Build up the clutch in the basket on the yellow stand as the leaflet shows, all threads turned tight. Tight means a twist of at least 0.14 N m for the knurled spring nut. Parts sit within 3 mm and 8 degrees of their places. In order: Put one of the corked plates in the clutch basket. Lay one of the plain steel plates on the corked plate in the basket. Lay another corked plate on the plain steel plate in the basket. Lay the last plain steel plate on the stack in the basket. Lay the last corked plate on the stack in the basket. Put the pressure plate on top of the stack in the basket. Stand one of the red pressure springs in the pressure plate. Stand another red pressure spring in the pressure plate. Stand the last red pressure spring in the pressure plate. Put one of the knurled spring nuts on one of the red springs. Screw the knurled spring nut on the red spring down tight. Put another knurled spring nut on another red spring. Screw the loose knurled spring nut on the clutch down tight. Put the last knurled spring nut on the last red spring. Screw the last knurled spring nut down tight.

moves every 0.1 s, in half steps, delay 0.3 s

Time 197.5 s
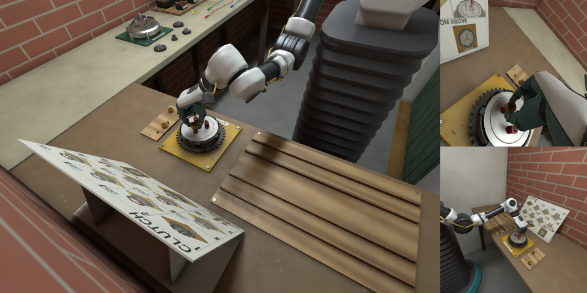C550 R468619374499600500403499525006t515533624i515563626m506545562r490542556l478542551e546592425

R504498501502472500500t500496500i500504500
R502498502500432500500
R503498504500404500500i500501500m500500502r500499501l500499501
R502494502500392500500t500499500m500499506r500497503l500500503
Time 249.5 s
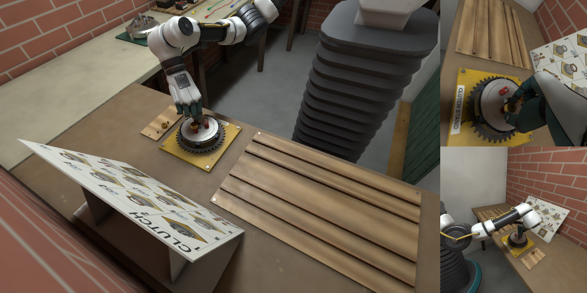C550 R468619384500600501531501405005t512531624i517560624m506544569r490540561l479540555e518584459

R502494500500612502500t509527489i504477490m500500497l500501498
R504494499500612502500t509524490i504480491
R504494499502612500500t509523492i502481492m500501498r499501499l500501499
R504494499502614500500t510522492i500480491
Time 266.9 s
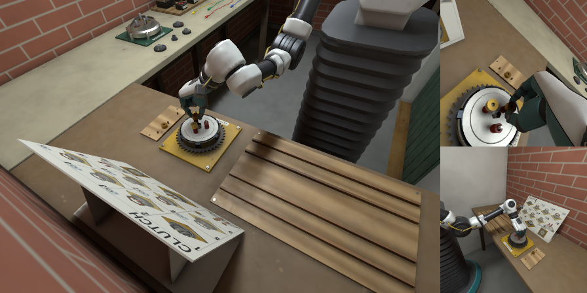C550 R468619384499600500410499544006t514532624i515562625m507545563r490543556l478542551e545594429

R503496504500448500500t500497500
R503496504500420500500t500499500
R504496501500404500500i499501500m500500501r500499501l500500501
R502496500500402500500m500499504r500498502l500498502
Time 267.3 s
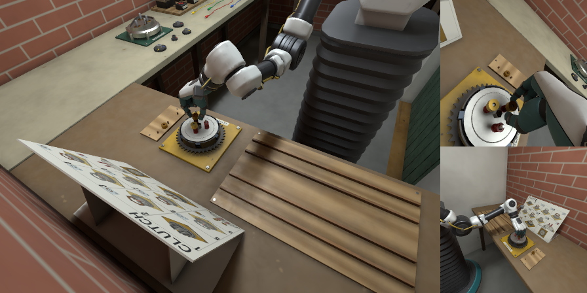C550 R469619383500600500407500536012t513528624i515566625m507545563r490543556l478542551e545595431

R502496500500402500500
R502496500500406500500t501499500m500499503r500500503l501499502
R504496499498436500500m500499503r500500504l501499504
R504496499498470500500t501499501m500498504
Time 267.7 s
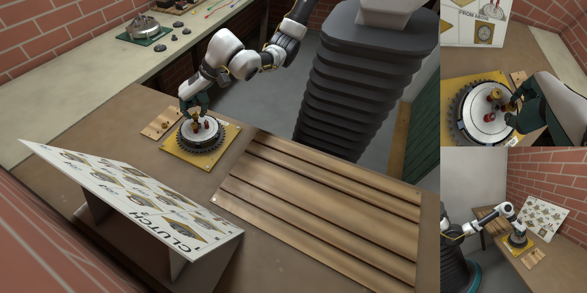C550 R469619384500600501404500471012t513528624i515567625m507544566r490541557l478541553e542600446

Rl500500503
Rm499500502r500500502l500500502
Rm499500502r500500502
Rr500500502l501500502
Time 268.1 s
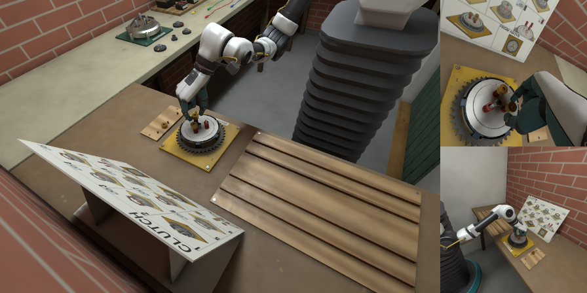C550 R469618384500600500417500444012t514527624i515567625m507541570r490541561l478540556e538599454

Ri500499500m500500502r500500502
R501498504
Rm500501501l500499501
Rm500501501r500499501
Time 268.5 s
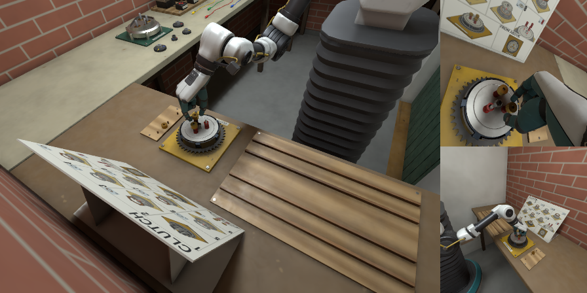C550 R469619384500600500417500444012t514527625i515567625m506541571r490541564l479540559e538599454

R502496500m500501501
Rm500501501r500499501
Rm500501501
Rt501506500i501494500m500501502
R500496500
Rt500506500i500494500
R500496500t500501499i500498499
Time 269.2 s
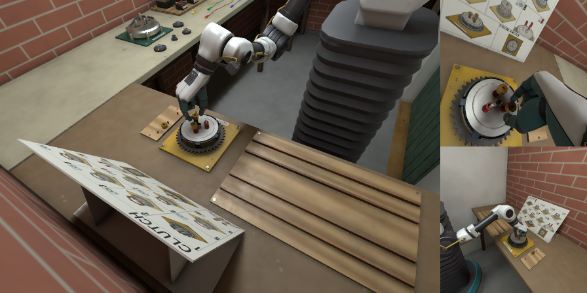C550 R468619384500600500417500445012t514528625i515566626m506543573r490540566l478539560e538599455

Rt501514495i502486495m500500499r500500499l501500499
R502496500t503527489i505474489m500500497r500500497l501500497
Rt504537482i507466482
Rm500500497r500500497l501500497
R502494500500508500500m500500497r500500497l501501497
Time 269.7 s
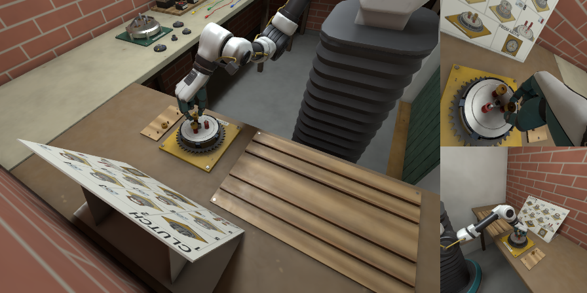C550 R468619384500600500417500445006t515532624i515561625m506543574r490540565l479539559e537599455

R502494500500522500500m500500497
R502494500500536500500m500500497r500500497l500500498
R502494500500542500500t505535483m500500497r500501497l500500498
R502494500502542502500t506534484i506468484m500500497l500500498
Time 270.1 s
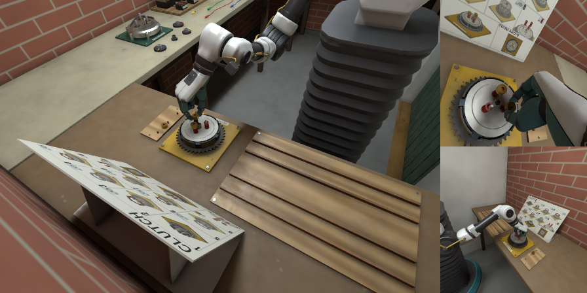C550 R468619384500600500415500448004t515533624i516560625m507543570r490540561l479539555e538599453

R502494500502542502500t508533485i506469485m500500497r500501498l500501498
R502494502500542500500t509532485i505470485m500500497r500501498
R500494502500542500500t510531486i505472486l500501499
R500494502500542500500t511530487i504473487m500501498r500501499l500501499
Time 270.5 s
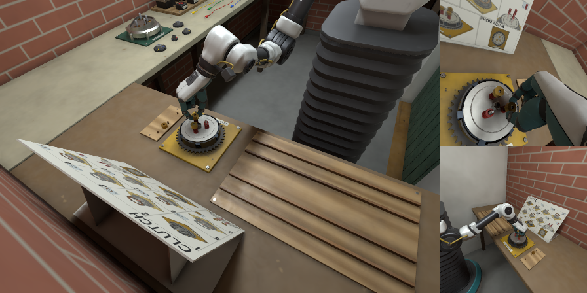C550 R468619384500600500404500473004t511533624i516560625m507544566r490541558l479540553e543600445

R502494502500542500500t512529488i504474488r499501499l500501499
R502494502500538500500m500501499
R502494502502528500500
R502494502502518500500
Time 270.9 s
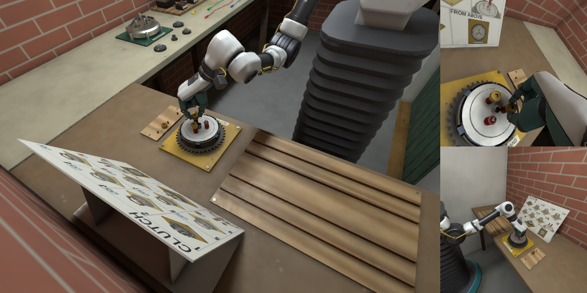C550 R468619384500600500400500502004t509533624i517559625m507544563r490542556l478541551e544598438

R505494503500514500500t513530488i504475489r500501500
R505494503500514502500t514530488i504476489
R502494502500514502500
R502494502500512500500t514529488
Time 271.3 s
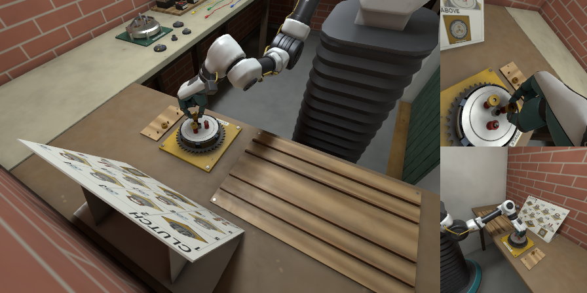C550 R468619384500600500402500519005t509532624i516559625m507545563r490542556l478541551e545597434

R502494502500508500500
Rt515529488
hold
Rt516530487
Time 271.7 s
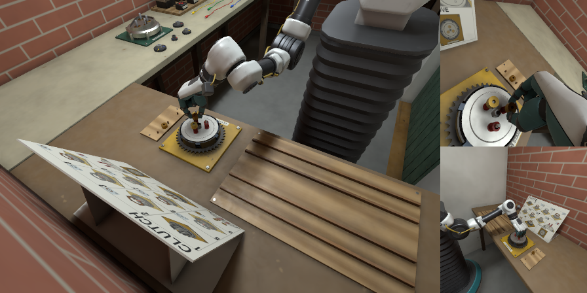C550 R468619384500600500404500527005t510533624i517560625m507545563r490543556l478541551e545596433

R502494502500502500500
R502494502500514500500
R502494500500528500500
R502494500500538500500
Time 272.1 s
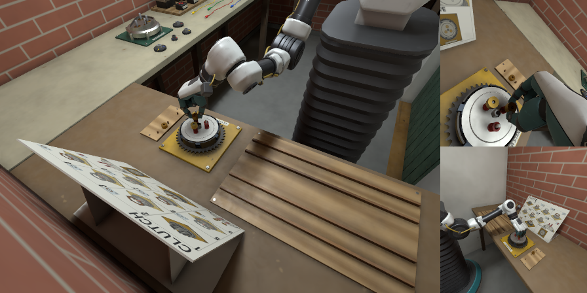C550 R468619384500600500404500528005t511532624i517560625m507545563r490543556l478541551e545596433

R502494500500538500500t516531486
R504494501500526500500
hold
R502496502500498500500
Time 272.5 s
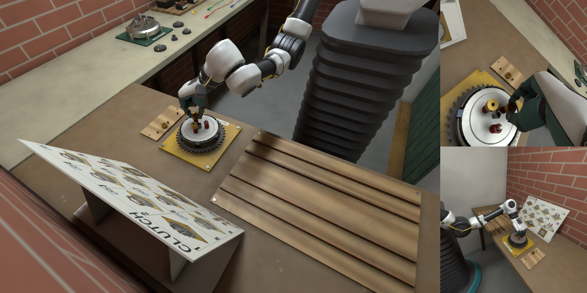C550 R468619384500600500411500545005t511532624i517560625m507545563r490543556l478541551e544593428

hold
R502496500500498500500t518531486
R502496500
hold
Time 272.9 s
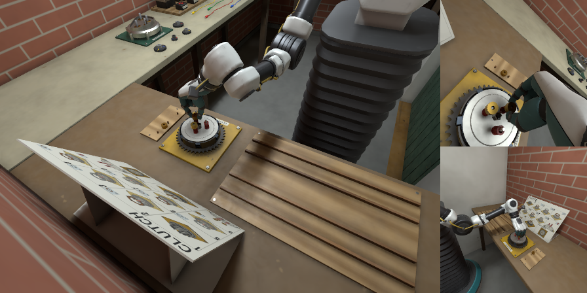C550 R468619384500600500413500550005t512532624i517560625m507545563r490543556l478541551e544593427

Rt513522492i502482493
Rt504507498i500495498
Rt500499500i500501500
Rt500497500i499503500
Rt502495500i500505500
hold
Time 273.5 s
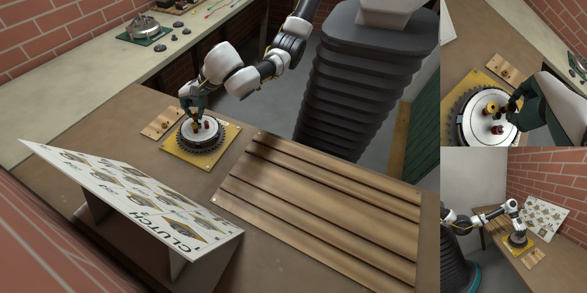C550 R468619384500600500413500549006t511531624i517560625m507545563r490543556l478541551e544593427

Rt501498500i500501500
Rt501499500i499500500m500499505r500500503l501498502
Rt502500500i499501500m500498507r500499504l501498505
Ri498501500m500498508r500498507l501498505
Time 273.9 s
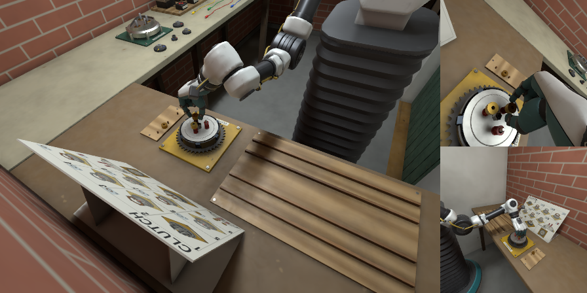C550 R468619384500600500413500550014t512527624i517565625m507545563r490543556l478541551e544593427

Rt502501500m499500506r500499504
Rm500500502r500500503l500500502
Rm500500502r500500502l500500502
Rm500501502r500500502
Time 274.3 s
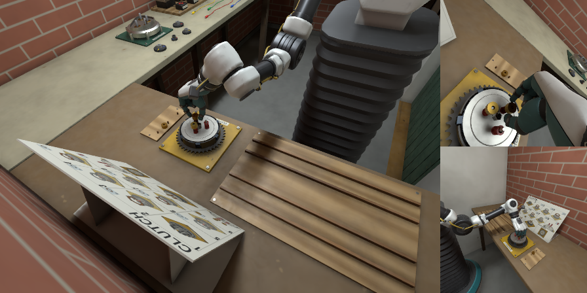C550 R468619384500600500413500550013t514526624i516566625m507543570r490541562l479539556e544593427

Rm500501502l500500502
Rr500499501
R504496501r500499501
Rl501500501
Rr500500501
R504494499r500500501
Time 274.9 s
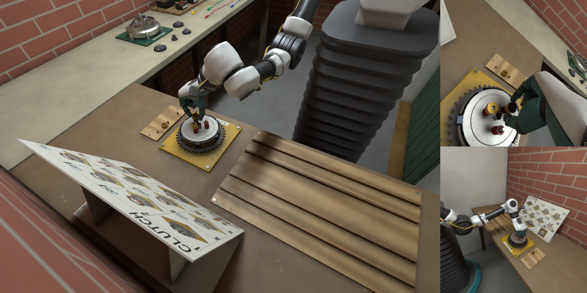C550 R468619384500600500413500550013t515527624i515566625m507544574r490540566l479539559e544593427

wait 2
R502484502
R500466502500498500500
R487452506500490500500
R469450510500478500500
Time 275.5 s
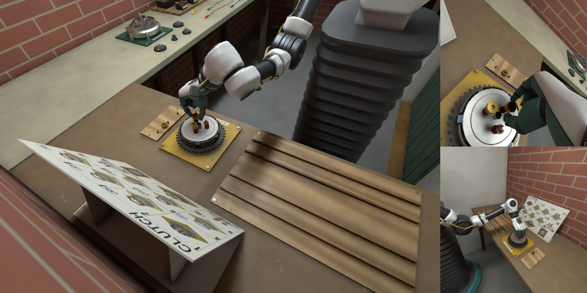C550 R468618384500600500413500550013t515527624i515566625m507544574r490540566l479539560e544593427

R452458517500468502500
R444476520500464500500
R443494522500462500500
R442506520498460500500
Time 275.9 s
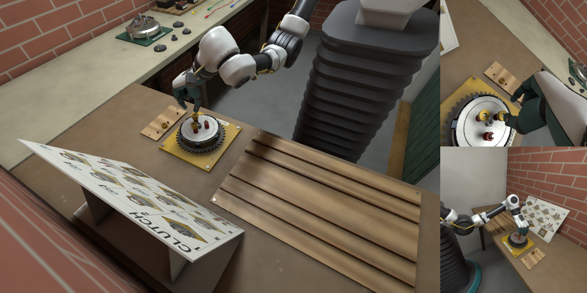C550 R462609385500600500408500538013t515527624i515566625m507544574r490540566l479539560e539591429

R442520520498460502500
R442534520500460502500
R444548520500462500500
R448558517498464500500
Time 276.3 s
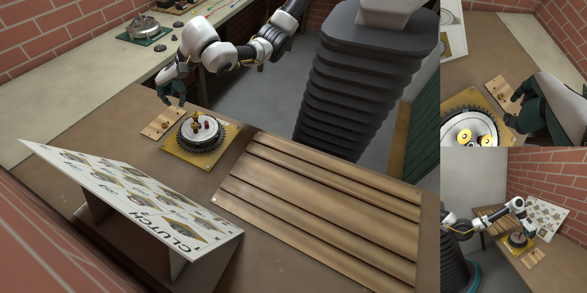C550 R450611389500600500401500512013t515527624i515566625m507544574r490540566l479539560e531590438

R462560514498474500500
R479554509500484502500
R492536503
R502516502
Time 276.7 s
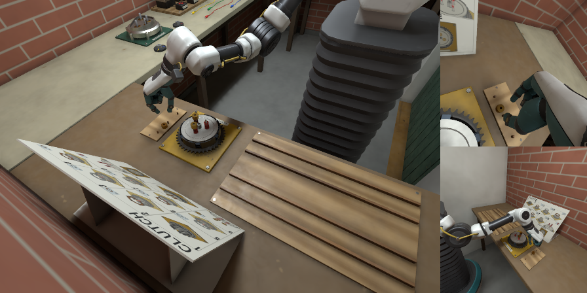C550 R439622393501600500401501488013t515527624i515566625m507544574r490540566l479539560e526589446

hold
hold
hold
R500514502t500498500i500502500
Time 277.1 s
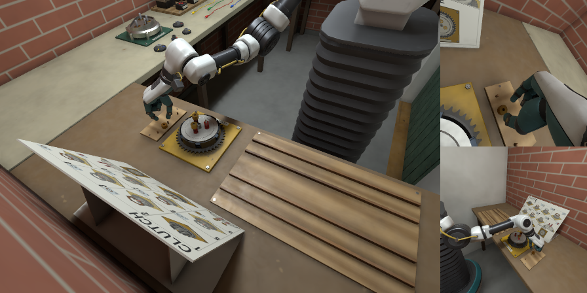C550 R438627393500600500401500485013t515527624i515566625m507544574r490540566l479539560e526589446

R500530502
R502538500
R502532500
R504518501
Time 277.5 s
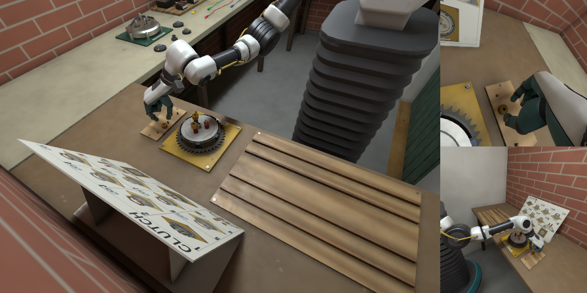C550 R438631393500600500401500485015t515526624i515567625m507544574r490540566l479539560e527589446

hold
hold
hold
R502496500t500505500i500496500
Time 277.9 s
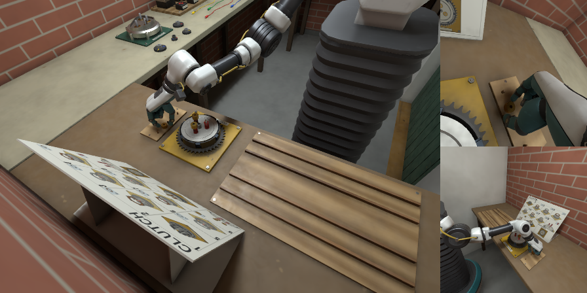C550 R438635393500600500401500485016t514525624i515568625m507544574r490540566l479539560e527590446

hold
Ri500496500
R502496500t500504500i500496500
Ri500496500
Rt500501500i500495500
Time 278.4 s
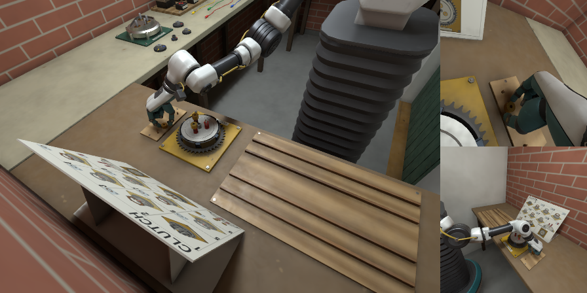C550 R438635393500600500401500485010t515529624i515565625m507544574r490540566l479539560e527590445

Rt501502499i501497499r500500499
Rt501507498i501493498m500500498r500500497l500500498
Rt501510497i501492497m500500497l501500497
Rm500500497r500500497
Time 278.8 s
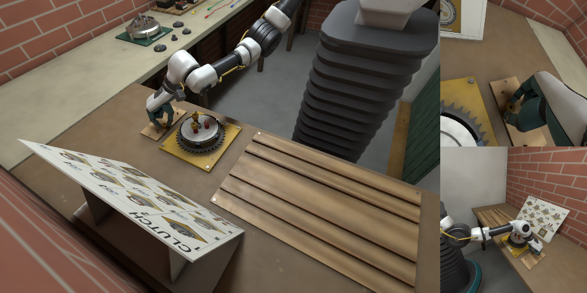C550 R438635393500600500401500485008t514530624i515562626m507544574r490540566l479539560e527590445

Rt501510497i501491497m500500497r500500497l501501497
Rt501510498m500500497r500500497
Rm500500497r500500497l500500498
R502484502m500500497r500500497l500500498
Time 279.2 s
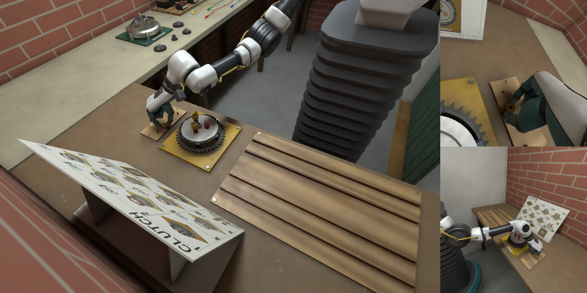C550 R438635393500600500401500485006t515531624i515561625m507544571r490540563l479539557e527590445

R502466502
R506444499498492500500m500500497r500501497l500501498
R516426496500480500500
R523426495500470500500m500500497l500501498
